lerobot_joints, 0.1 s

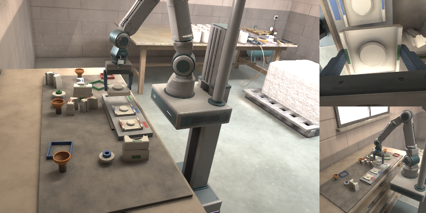R joints 30 10 37 133 -9 39 -71, 400 30 117, 0 0 -100, 100 -8 0, 100. Torso joints 527. Base. Camera 698 1131 614, -38 -81 -45, -92 38 10
{"j1.pos": 29.9, "j2.pos": 10.1, "j3.pos": 37.4, "j4.pos": 132.8, "j5.pos": -9.3, "j6.pos": 39.4, "j7.pos": -71.2, "grip.pos": 91, "t1.pos": 527.1, "forward.pos": 0.0, "left.pos": 0.0, "turn_left.pos": 0.0}

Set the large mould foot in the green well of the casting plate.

{"j1.pos": 33.6, "j2.pos": 13.8, "j3.pos": 33.6, "j4.pos": 136.8, "j5.pos": -13.9, "j6.pos": 32.3, "j7.pos": -76.9, "grip.pos": 81, "t1.pos": 527.1, "forward.pos": 0.0, "left.pos": 0.0, "turn_left.pos": 0.0}
